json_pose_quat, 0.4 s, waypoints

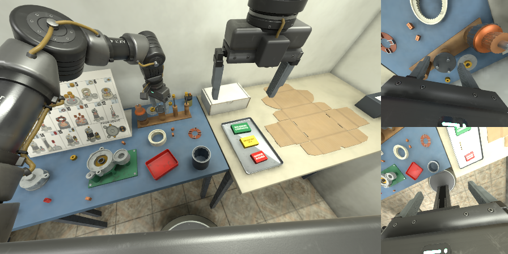R 364 -131 376, 0 0 -100, 0 -100 0, 110. L 635 109 87, 0 -1 -100, 59 81 0, 68. Base. Camera 126 -5 563, 62 -4 -78, -6 -100 0
{"right": {"position": [0.364, -0.131, 0.376], "rotation": [0.000, -1.000, 0.000, 0.000], "gripper": 0.110}, "left": {"position": [0.635, 0.109, 0.087], "rotation": [0.001, 0.312, 0.950, -0.003], "gripper": 0.068}, "base": [0.000, 0.000, 0.000]}

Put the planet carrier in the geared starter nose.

{"left": {"position": [0.635, 0.110, 0.086], "gripper": 0.048}}
